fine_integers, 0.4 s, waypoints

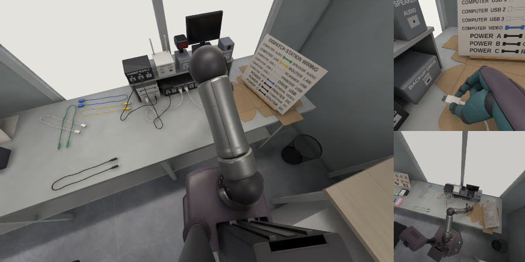R 680 -88 80, 62 23 -75, 34 -94 0, 3, tips 18 35 124, 15 60 125, 6 45 62, -10 43 56, -22 42 51. Base. Head -6 61. Camera 8 146 753, 48 -5 -87, -11 -99 0
68029,-8807,7980,-27870,-4893,-10468,283,1752,3466,12426,1546,6030,12544,616,4467,6245,-979,4277,5564,-2188,4155,5077,0,0,0,-1110,10609

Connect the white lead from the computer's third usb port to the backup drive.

76039,-11868,4337,-28727,-2566,-10889,0,1932,5962,11426,2043,3587,11497,606,4492,6319,-1004,4274,5564,-2157,4154,5078,4,-3,-1,-1106,10609
